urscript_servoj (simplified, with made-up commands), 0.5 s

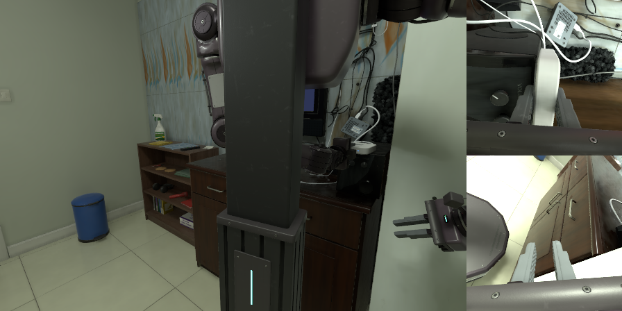R joints -48 59 -13 87 -29 42 -51, 163 -287 811, 30 81 -50, 79 8 61, 22. L joints 1 -2 -70 74 53 8 -79, 446 -150 966, 95 -31 0, 0 0 100, 27. Torso joints 861. Base. Camera -529 -162 1145, 85 47 -22, 48 -88 -2
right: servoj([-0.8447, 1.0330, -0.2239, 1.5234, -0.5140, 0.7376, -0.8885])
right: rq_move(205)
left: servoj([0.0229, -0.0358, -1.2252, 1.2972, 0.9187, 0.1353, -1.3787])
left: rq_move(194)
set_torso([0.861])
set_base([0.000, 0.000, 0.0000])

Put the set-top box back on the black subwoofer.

right: servoj([-0.8459, 1.0330, -0.2231, 1.5243, -0.5134, 0.7373, -0.8885])
left: servoj([0.0089, -0.0221, -1.2350, 1.3186, 0.9290, 0.1393, -1.3867])
left: rq_move(170)
